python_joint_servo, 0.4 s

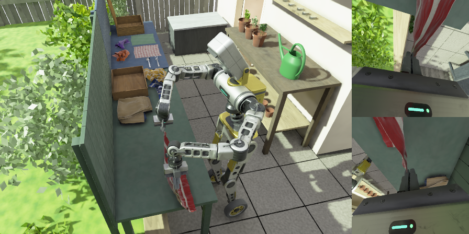R joints 102 4 -107 70 99 -94 -19, 492 -41 1043, 0 -28 -96, 99 -14 4, 2. L joints 92 45 -92 73 72 -94 -71, 557 371 1044, 9 33 -94, -99 15 -4, 2. Torso joints 482. Base. Camera 777 1028 2112, -25 -71 -66, -94 35 -3
right.servo_j([1.774, 0.074, -1.862, 1.216, 1.734, -1.643, -0.328])
right.gripper.move(0.002)
left.servo_j([1.603, 0.788, -1.608, 1.275, 1.255, -1.640, -1.241])
left.gripper.move(0.002)
torso.move(0.482)
base.move(0.000, 0.000, 0.000)

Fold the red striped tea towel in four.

right.servo_j([1.720, 0.043, -1.899, 1.112, 1.672, -1.580, -0.379])
right.gripper.move(0.000)
left.servo_j([1.548, 0.712, -1.610, 1.145, 1.221, -1.541, -1.261])
left.gripper.move(0.000)
